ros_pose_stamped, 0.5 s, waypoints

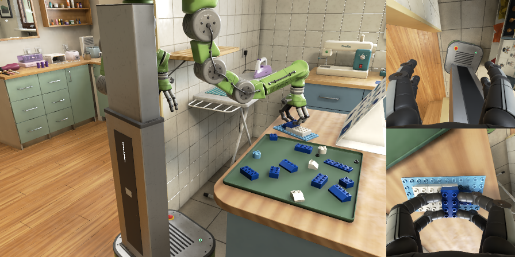R 526 -370 44, 0 0 -100, 16 99 0, 25, tips 19 -22 129, 18 20 128, -18 18 128, -18 -19 129. L 193 200 78, 0 0 -100, 18 -98 0, 126, tips 18 74 147, 18 -74 147, -18 -74 147, -18 74 147. Base. Camera -706 -986 549, 63 67 -38, 73 -69 -1
right_pose: {position: {x: 0.5265, y: -0.3702, z: 0.0441}, orientation: {x: 0.080, y: 0.997, z: 0.000, w: 0.001}}
right_gripper: {position: 0.0253}
right_thumb: {thumb_x: 0.0186, thumb_y: -0.0218, thumb_z: 0.1286}
right_index: {index_x: 0.0184, index_y: 0.0195, index_z: 0.1283}
right_middle: {middle_x: -0.0184, middle_y: 0.0184, middle_z: 0.1284}
right_ring: {ring_x: -0.0184, ring_y: -0.0192, ring_z: 0.1287}
left_pose: {position: {x: 0.1928, y: 0.1997, z: 0.0781}, orientation: {x: -0.996, y: -0.088, z: 0.000, w: 0.002}}
left_gripper: {position: 0.1261}
left_thumb: {thumb_x: 0.0184, thumb_y: 0.0740, thumb_z: 0.1466}
left_index: {index_x: 0.0184, index_y: -0.0741, index_z: 0.1465}
left_middle: {middle_x: -0.0184, middle_y: -0.0741, middle_z: 0.1465}
left_ring: {ring_x: -0.0184, ring_y: 0.0741, ring_z: 0.1465}
base: {forward: 0.0000, left: 0.0000, turn_left: 0.000}

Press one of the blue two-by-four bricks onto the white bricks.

right_pose: {position: {x: 0.5275, y: -0.3715, z: 0.0448}, orientation: {x: 0.081, y: 0.997, z: 0.000, w: 0.001}}
right_gripper: {position: 0.0279}
right_thumb: {thumb_x: 0.0186, thumb_y: -0.0212, thumb_z: 0.1302}
right_index: {index_x: 0.0184, index_y: 0.0218, index_z: 0.1303}
right_middle: {middle_x: -0.0184, middle_y: 0.0220, middle_z: 0.1303}
right_ring: {ring_x: -0.0184, ring_y: -0.0238, ring_z: 0.1301}
left_pose: {position: {x: 0.1932, y: 0.1995, z: 0.0780}, orientation: {x: -0.996, y: -0.088, z: 0.000, w: 0.003}}
base: {forward: -0.0002, left: 0.0000, turn_left: 0.000}
